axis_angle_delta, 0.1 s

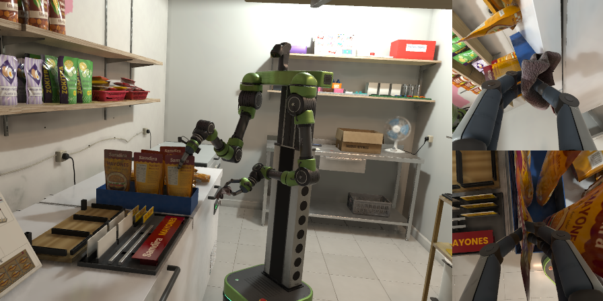R 651 -22 1080, 36 -31 -88, -65 -76 0, 0, tips 0 -9 147, 12 1 145, -12 5 147. L 327 -67 916, 94 -31 -14, 4 51 -86, 0, tips 0 11 145, 12 -7 147, -12 -5 147. Base. Camera 1457 1576 1477, -55 -82 -17, -83 55 6

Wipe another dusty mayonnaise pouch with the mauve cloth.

right position: -0.1 0.0 0.2; rotation: 0.40 -0.92 0.04 0.1; gripper: 3.2; thumb: 0.0 -1.9 -0.1; index: 0.0 2.5 0.1; middle: 0.0 2.4 0.0
left position: 0.0 0.0 0.0; rotation: 0.96 0.09 0.27 0.1; gripper: 0.0; thumb: 0.0 -2.2 -1.1; index: 0.0 2.0 -1.0; middle: 0.0 1.8 -0.9
base: 0.0 0.0 0.0
